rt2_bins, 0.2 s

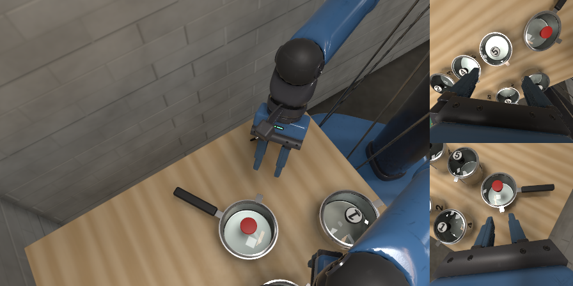R 472 171 161, 28 42 -86, 83 -55 0, 32. L 472 425 230, 2 1 -100, -39 -92 -2, 94. Camera 585 408 814, -3 -43 -90, -98 20 -7

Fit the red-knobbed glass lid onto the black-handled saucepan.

1 128 128 128 128 128 128 167 128 128 128 128 128 128 0
